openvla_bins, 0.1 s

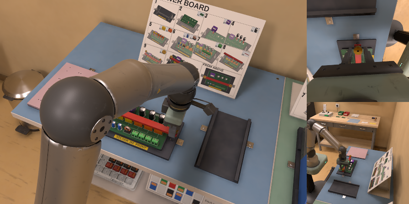R 65 83 855, -5 65 76, -34 70 -63, 35. Base. Camera 760, 6 -65 -76

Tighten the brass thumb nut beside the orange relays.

128 128 128 128 125 124 81 128 128 128
